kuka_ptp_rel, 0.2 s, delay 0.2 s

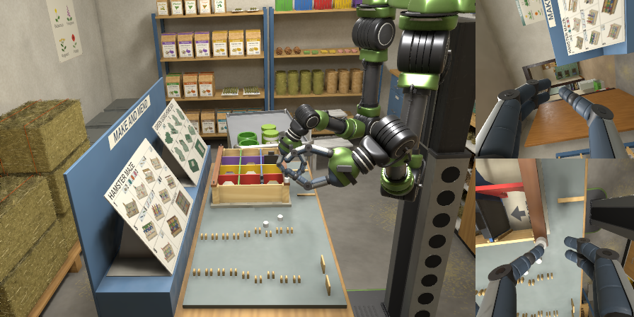R joints -31 -8 122 -19 -85 -150, 399 -60 1025, -9 0 -100, -100 4 9, 31, tips 0 -25 146, 12 23 147, -12 23 147. L joints 60 8 130 40 -99 -57, 478 510 1323, 99 -16 0, 5 33 -94, 12, tips 0 15 145, 12 -14 147, -12 -14 147. Torso joints 781. Base. Camera 581 1334 1710, 2 -91 -40, -100 -1 -4

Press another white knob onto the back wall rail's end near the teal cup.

R: PTP_REL {A1 -0.53, A2 1.80, A3 1.19, A4 -0.23, A5 -2.98, A6 -0.51}
R: GRIP(30.4)
L: GRIP(12.1)
